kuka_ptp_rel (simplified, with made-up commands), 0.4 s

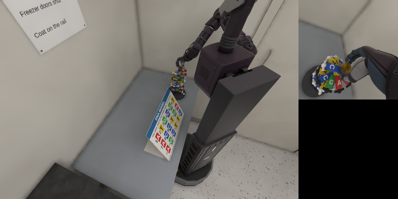R joints 109 20 -138 130 36 -64 126, 425 -44 1065, 0 0 -100, 100 8 0, 36, tips 12 15 104, 20 63 105, 5 64 105, -9 34 55, -18 32 50. Torso joints 837. Base. Camera -348 507 1752, 62 -22 -76, -38 -92 -5

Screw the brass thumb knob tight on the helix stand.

PTP_REL {A1 -1.04, A2 12.49, A3 1.19, A4 -6.34, A5 2.41, A6 31.60, A7 -49.13}
SET_torso({t1 -0.9})
